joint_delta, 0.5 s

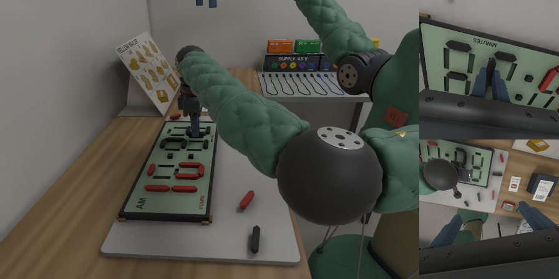R joints -4 126 31 110 -47 98 -146, 555 -419 408, 0 0 -100, 0 -100 0, 110. L joints 96 0 -87 91 95 -93 -112, 641 -297 64, 0 0 -100, 40 91 0, 13. Torso joints 464. Camera 832 403 450, -28 -82 -50, -94 33 -3

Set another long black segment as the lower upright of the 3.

L490500493502490506501487
